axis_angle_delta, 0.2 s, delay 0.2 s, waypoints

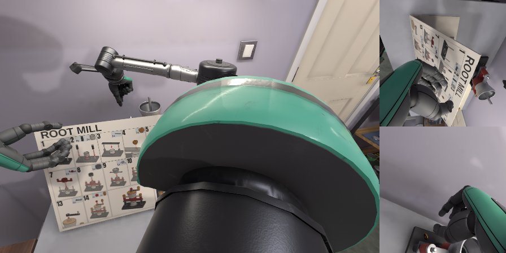R 482 -598 196, 0 0 -100, 43 -90 0, 8, tips 15 31 125, 16 63 126, 6 44 74, -10 40 66, -21 39 59. L 419 -286 283, -27 -95 -17, 1 -18 98, 30, tips 15 -24 124, 21 -69 126, 4 -69 125, -12 -70 122, -28 -72 109. Base. Head -73 38. Camera 44 -83 565, 20 -76 -62, -96 -29 4

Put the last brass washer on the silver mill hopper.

right position: -5.2 -3.0 0.0; rotation: 0.07 0.13 0.99 1.1; gripper: 0.8; thumb: 0.0 0.0 0.0; index: 0.0 0.0 0.0; middle: 0.0 0.0 0.0; ring: 0.0 0.0 0.0; little: 0.0 0.0 0.0
left position: 0.0 0.0 0.0; gripper: 3.0; thumb: 0.0 0.0 0.0; index: 0.0 0.1 0.0; middle: 0.0 0.0 0.0; little: 0.0 0.0 0.0
base: 1.4 0.4 2.8
